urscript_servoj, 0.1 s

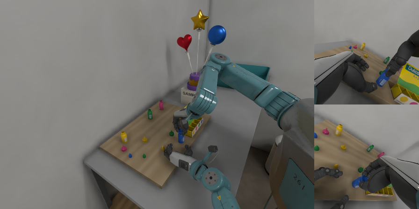R joints 140 56 -117 129 79 -105 131, 468 -321 86, 1 1 -100, 42 -91 0, 16, tips 16 31 124, 23 62 125, 6 61 125. L joints 78 0 -85 92 7 -35 136, 489 -265 47, -13 -94 -33, -99 14 0, 52, tips 15 -14 124, 21 -80 125, 4 -81 125. Torso joints 175. Base. Camera 575 215 555, -2 -86 -51, -100 6 -7
servoj([2.4373, 0.9761, -2.0497, 2.2430, 1.3713, -1.8285, 2.2823]) # right
rq_move(214) # right
set_thumb([0.016, 0.031, 0.124]) # right
set_index([0.023, 0.062, 0.125]) # right
set_middle([0.006, 0.061, 0.125]) # right
servoj([1.3540, 0.0078, -1.4874, 1.5977, 0.1301, -0.6143, 2.3787]) # left
rq_move(117) # left
set_thumb([0.015, -0.014, 0.124]) # left
set_index([0.021, -0.080, 0.125]) # left
set_middle([0.004, -0.081, 0.125]) # left
set_torso([0.175])
set_base([0.000, 0.000, 0.0000])

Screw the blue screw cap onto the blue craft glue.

servoj([2.4475, 0.7982, -2.1370, 2.0366, 1.6370, -1.9037, 2.7101]) # right
rq_move(252) # right
set_thumb([0.016, 0.042, 0.121]) # right
set_index([0.023, 0.059, 0.124]) # right
set_middle([0.006, 0.054, 0.123]) # right
servoj([1.3528, 0.0074, -1.4881, 1.5959, 0.1303, -0.6133, 2.3786]) # left
set_thumb([0.015, -0.013, 0.124]) # left
set_index([0.021, -0.081, 0.125]) # left
set_middle([0.004, -0.080, 0.125]) # left
